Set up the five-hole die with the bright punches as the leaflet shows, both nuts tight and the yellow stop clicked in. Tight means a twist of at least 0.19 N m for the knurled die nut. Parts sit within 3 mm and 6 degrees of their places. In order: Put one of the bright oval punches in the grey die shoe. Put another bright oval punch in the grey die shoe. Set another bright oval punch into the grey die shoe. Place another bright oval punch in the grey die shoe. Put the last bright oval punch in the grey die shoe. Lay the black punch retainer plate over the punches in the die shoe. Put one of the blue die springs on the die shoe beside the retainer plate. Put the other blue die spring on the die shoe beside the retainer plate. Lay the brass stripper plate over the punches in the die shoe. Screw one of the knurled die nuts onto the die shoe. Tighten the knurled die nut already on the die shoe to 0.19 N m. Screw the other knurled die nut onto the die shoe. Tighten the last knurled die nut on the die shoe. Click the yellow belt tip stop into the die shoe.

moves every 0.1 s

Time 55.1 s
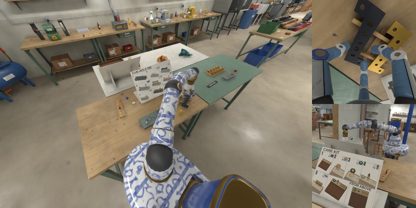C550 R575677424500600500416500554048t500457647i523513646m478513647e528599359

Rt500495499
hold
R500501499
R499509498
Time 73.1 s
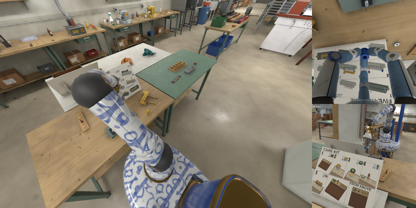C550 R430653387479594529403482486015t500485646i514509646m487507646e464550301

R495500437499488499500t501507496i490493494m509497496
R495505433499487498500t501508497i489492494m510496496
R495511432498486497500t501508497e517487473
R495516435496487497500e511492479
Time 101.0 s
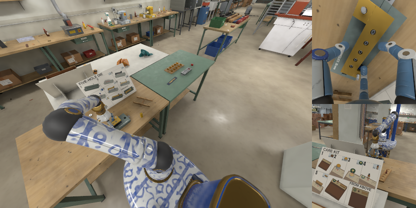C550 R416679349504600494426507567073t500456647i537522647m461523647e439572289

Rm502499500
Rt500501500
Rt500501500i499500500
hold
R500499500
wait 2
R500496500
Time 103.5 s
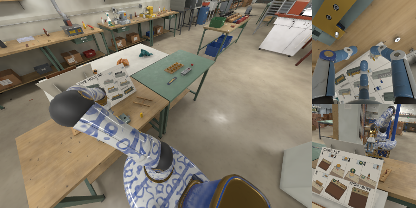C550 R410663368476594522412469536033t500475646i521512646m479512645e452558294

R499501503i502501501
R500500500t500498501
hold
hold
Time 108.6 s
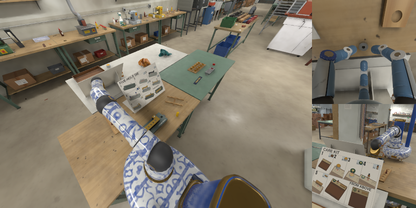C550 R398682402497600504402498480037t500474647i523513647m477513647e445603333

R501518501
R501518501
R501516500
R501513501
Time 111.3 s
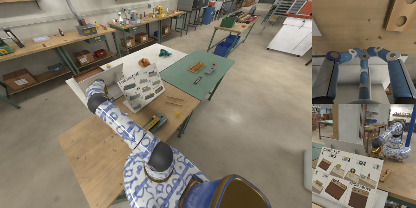C550 R401678400487598514405492469018t500484646i515508646m485509646e444588324

R532455476512479502500
R537459472510477499500
R540465471509478497500i480492489m518487489
R539473471508481497500e534457473
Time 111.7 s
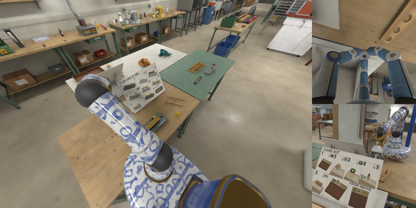C550 R413663391480595523417496444018t500484646i515508646m485509646e456560310

R536480474506485497500
R527490480504490497500
R518499487502494498500
R509502494
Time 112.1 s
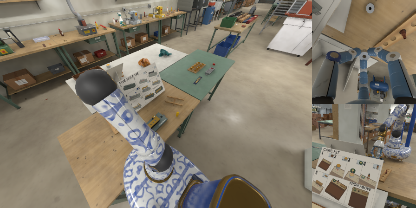C550 R427656381477593528430504429018t500484646i514509646m484508646e467549304

Rt500514493i482490489m520489488
hold
hold
Ri483489489m521490487 B499500500
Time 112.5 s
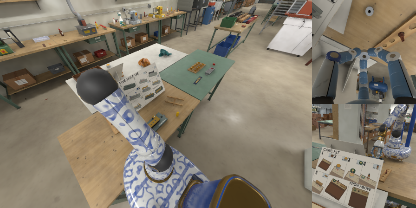C550 R428656381478594527430504428018t500484646i514509646m484507646e467549303

B491501500
B476501500
B461502500
B452502500
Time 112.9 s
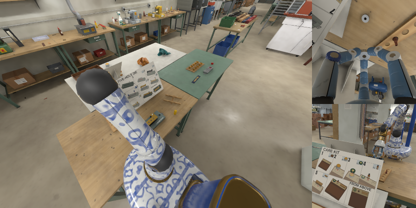C550 R428656381478594527430504428018t500484646i515508646m485509646e467549303

B453502500
B461502500
B476501500
hold
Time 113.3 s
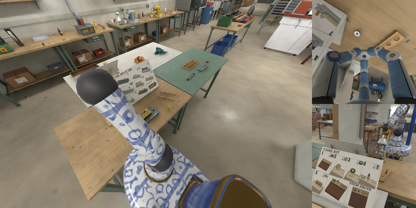C550 R428656381478593528430504428017t500484646i515507646m485509646e467549304

Ri481492489m519488488
hold
hold
hold
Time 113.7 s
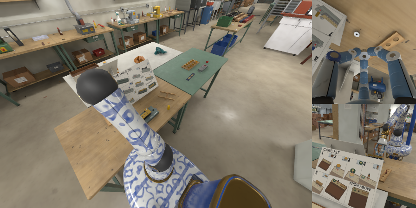C550 R428656381478594527430504428018t500484646i515508646m485508646e467549304

hold
R507493495500497498500
R517487487500493497500
R531488477502487495500
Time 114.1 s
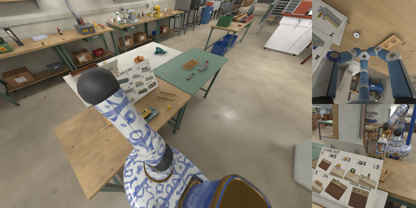C550 R431654378479594526434506425018t500484646i515508646m485508646e471547301

R543494469503481492500
R550501463501475489500
R552506461498471486500
R552512462495470485500
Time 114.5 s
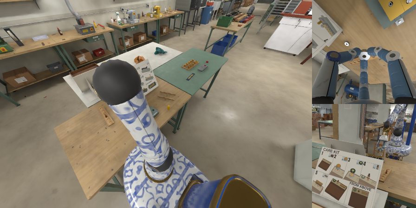C550 R450653364483596522463515408018t500484646i515508645m485508646e486539295

R551518464492471485500
R545526468488474486500e496502506
R536531475487480488500e483508517
R521531485490488492500e482510522
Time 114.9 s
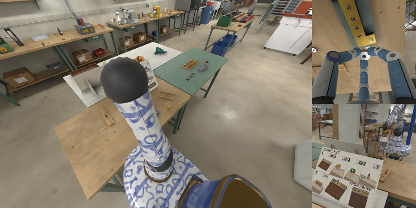C550 R469663351496600505501505400018t500484646i515508645m485508646e488539297

R509525494495495496500i481493490m519488488e487509522
R502514499498499498500e492506514
R500505500
hold
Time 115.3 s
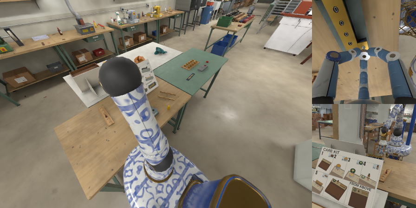C550 R471670349500600500505500400018t500484646i514509646m484508646e484542303

hold
hold
Ri483490490
hold
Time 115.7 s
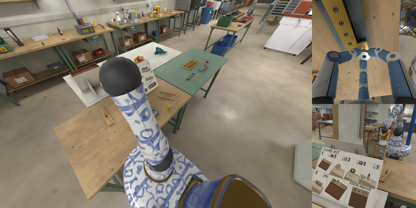C550 R471670349500600500505500400018t500484646i514510646m484507646e484542303

R501500500
Rm521490488
hold
hold
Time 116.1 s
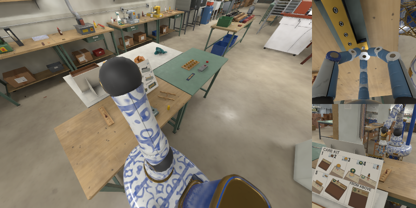C550 R472671349500600500505500400018t500484646i514509646m484508646e484542303

R499504501
R499508502
R500509502e499504509
R500507501e502503508
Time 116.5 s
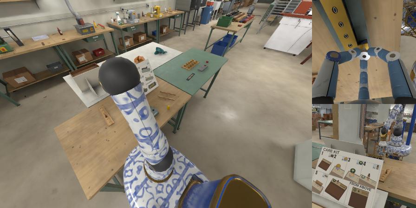C550 R472673350500600500505500400018t500484646i514509646m484508646e483543306

R500506500e501502507
R500506500e500502506
hold
hold
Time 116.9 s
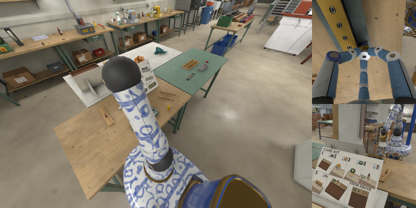C550 R471675350500600500505500400018t500484646i514509646m484508646e483544308

hold
R500500499500521500500e504499502
R500500499500543500500
R500499499500554500500
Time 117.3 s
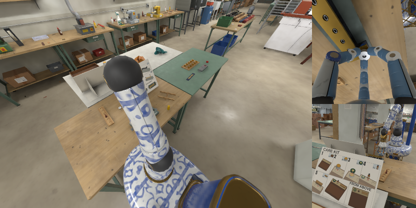C550 R471676349500600500476500403018t500484646i515508646m485509646e484544308

R499499499500555500500
R499500500500555500500
R500500500500555500500
R500499500500554500500
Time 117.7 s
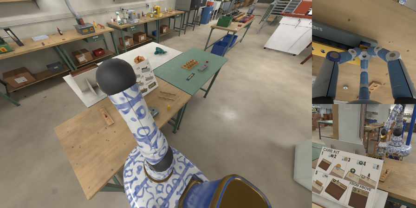C550 R471676349500600500414500449018t500484646i516507646m486509646e479544306

R499500500500554500500i480493489m518488488
R499500500500554500500
R500499500500555500500e483505492
R500500501500555500500
